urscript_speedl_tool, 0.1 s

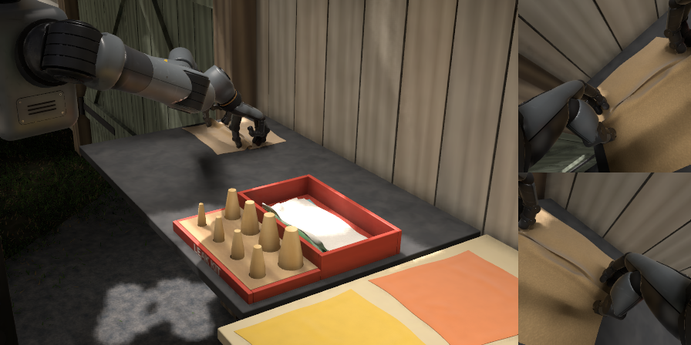R -31 705 1838, 0 100 1, 89 -1 46, 38, tips 17 20 123, 26 73 124, 6 74 124, -13 40 67. L -128 705 2013, 0 100 1, -88 1 -47, 38, tips 17 -20 123, 26 -74 124, 6 -74 124, -13 -40 67. Base. Camera 722, 0 40 92, 100 0 0

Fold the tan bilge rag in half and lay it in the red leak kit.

speedl(in_tool([0.000, 0.000, 0.000, 0.00, 0.00, 0.00]), a=5) # right
rq_move(174) # right
set_thumb([0.000, 0.050, -0.010]) # right
set_index([-0.001, -0.021, 0.000]) # right
set_middle([0.000, -0.027, 0.001]) # right
set_ring([0.002, -0.004, -0.025]) # right
speedl(in_tool([0.000, 0.000, 0.000, 0.00, 0.00, 0.00]), a=5) # left
rq_move(155) # left
set_thumb([0.000, 0.000, 0.000]) # left
set_index([0.000, 0.000, 0.000]) # left
set_middle([0.000, 0.000, 0.000]) # left
set_ring([0.000, 0.000, 0.000]) # left
set_base([0.000, 0.000, 0.00])
